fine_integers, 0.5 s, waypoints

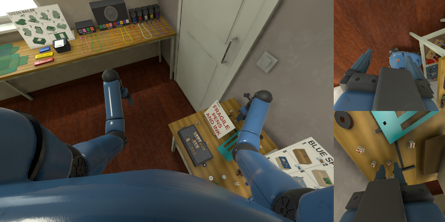R 565 -390 831, -1 0 -100, -42 91 1, 26. L 521 368 886, 0 0 -100, 0 -100 0, 94. Base. Camera 97 12 1586, 50 9 -86, 17 -98 0
56507,-39011,83057,6667,-30615,-107,2623,52143,36805,88611,-31414,-1,7,9400,0,0,0

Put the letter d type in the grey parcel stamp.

57380,-38907,79428,6861,-30655,-80,2622,52095,36794,88644,-31416,-1,3,9400,0,-7,1
